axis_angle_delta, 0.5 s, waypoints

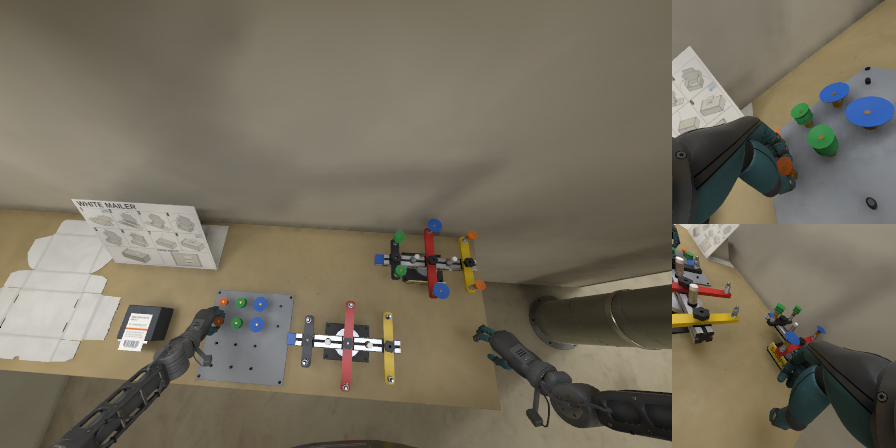R 156 -427 1053, 1 0 -100, 93 38 1, 38, tips 15 20 124, 24 73 126, 6 74 125, -10 40 66. L 271 418 885, 0 1 -100, -99 12 0, 17, tips 15 -32 125, 24 -64 126, 6 -63 126, -10 -40 66. Base. Camera 219 -3 1836, 40 -2 -92, -5 -100 0

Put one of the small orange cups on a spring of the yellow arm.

right gripper: 3.8; thumb: 0.0 0.0 0.0; index: 0.0 0.1 0.0; middle: 0.0 0.0 0.0; ring: 0.0 0.0 0.0
left position: 0.0 -0.1 2.2; gripper: 0.0; thumb: 0.0 -0.6 -0.2; index: 0.0 0.3 -0.1; middle: 0.0 0.2 -0.2; ring: 0.0 0.0 -0.4
base: 0.0 0.0 0.0
